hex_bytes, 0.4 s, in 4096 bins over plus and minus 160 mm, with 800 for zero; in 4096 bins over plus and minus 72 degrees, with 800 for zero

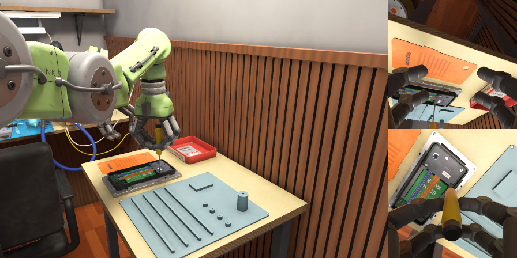R -99 297 683, 0 100 0, 96 0 -29, 11, tips 19 -14 130, 18 13 131, -18 6 130, -18 -6 130. L -224 323 862, 34 90 -26, 60 0 80, 60, tips 18 38 138, 18 -38 139, -18 -39 139, -18 38 139. Base. Camera 1218, 0 34 94, 100 0 0

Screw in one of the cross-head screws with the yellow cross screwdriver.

8197617FF7FC800BD3FFF800800800800800800800800800800800800800800800800800800858800800800800800800800800800800800800800800800
